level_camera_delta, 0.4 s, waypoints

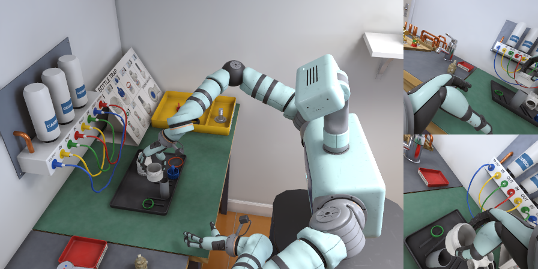R -166 845 942, 0 100 1, -100 0 1, 46, tips 12 9 105, 18 67 105, 3 69 106. L -9 940 756, -44 31 84, 88 0 47, 80, tips 13 7 104, 18 -86 105, 3 -86 105. Base. Camera 991, 0 60 80, 100 0 0

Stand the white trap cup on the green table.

R578532428500500499485t503534491i499479495m501486496 L500500500500500500499t500500500i500500500m500501500 B500500500
